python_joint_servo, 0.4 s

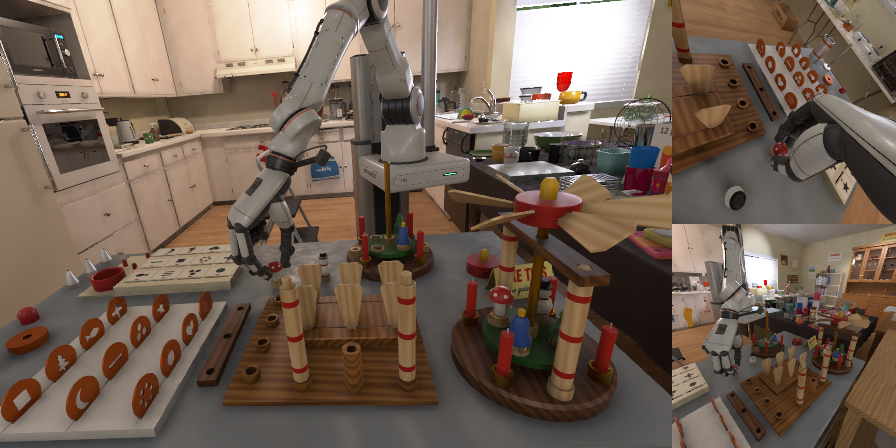R joints 45 37 97 -40 27 48, 512 -488 58, -4 13 -99, 31 -94 -14, 24, tips 22 43 177, 34 89 177, 9 88 178, -14 57 88, -30 56 79. Torso joints 540. Base. Camera 1154 -481 371, -92 19 -35, 23 97 -8
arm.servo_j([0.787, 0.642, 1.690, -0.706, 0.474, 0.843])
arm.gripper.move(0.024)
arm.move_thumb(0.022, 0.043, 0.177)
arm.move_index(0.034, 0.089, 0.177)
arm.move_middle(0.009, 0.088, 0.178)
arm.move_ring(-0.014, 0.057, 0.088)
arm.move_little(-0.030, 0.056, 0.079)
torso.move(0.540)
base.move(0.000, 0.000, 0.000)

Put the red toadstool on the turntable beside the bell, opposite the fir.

arm.servo_j([0.815, 0.502, 1.695, -0.368, 0.539, 0.273])
arm.gripper.move(0.009)
arm.move_thumb(0.022, 0.054, 0.174)
arm.move_index(0.033, 0.084, 0.176)
arm.move_middle(0.008, 0.083, 0.176)
arm.move_ring(-0.014, 0.058, 0.082)
arm.move_little(-0.030, 0.058, 0.075)
